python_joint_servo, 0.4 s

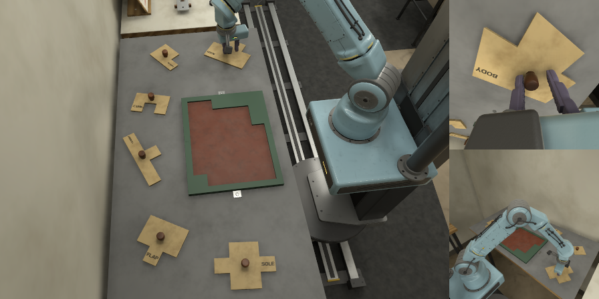R joints 41 43 -5 101 -6 42 20, 435 -371 22, 0 0 -100, -98 -17 0, 34. Torso joints 519. Base. Camera 561 608 921, -6 -52 -85, -99 12 0
arm.servo_j([0.720, 0.749, -0.085, 1.759, -0.098, 0.740, 0.346])
arm.gripper.move(0.034)
torso.move(0.519)
base.move(0.000, 0.000, 0.000)

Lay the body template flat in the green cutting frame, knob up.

arm.gripper.move(0.011)
